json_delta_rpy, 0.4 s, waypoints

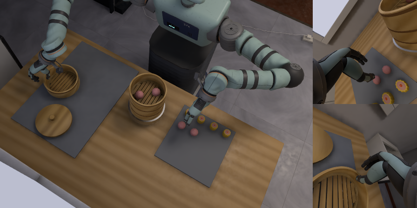R 686 -382 890, 0 0 -100, 71 -71 0, 28, tips 13 19 105, 18 60 105, 3 60 105. L 524 251 931, 0 0 -100, -100 9 0, 40, tips 13 -13 104, 17 -66 105, 3 -66 105. Base. Camera 1006 290 1916, -41 -17 -89, -50 86 7

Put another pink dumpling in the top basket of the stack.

{"right": {"position": {"x": 0.1, "y": 0.0, "z": -0.2}, "thumb": {"thumb_x": 0.1, "thumb_y": -0.1, "thumb_z": -0.3}, "index": {"index_x": 0.0, "index_y": -0.5, "index_z": -0.3}, "middle": {"middle_x": -0.6, "middle_y": 0.1, "middle_z": 0.7}}, "left": {"position": {"x": 4.0, "y": 42.5, "z": -74.9}, "rotation": {"roll": 0.1, "pitch": 0.2, "yaw": -9.6}, "thumb": {"thumb_x": 0.1, "thumb_y": 0.5, "thumb_z": 0.0}, "index": {"index_x": 0.1, "index_y": -0.1, "index_z": 0.0}, "middle": {"middle_x": 0.0, "middle_y": -0.2, "middle_z": 0.0}}, "base": {"forward": 0.2, "left": -0.1, "turn_left": 0.0}}
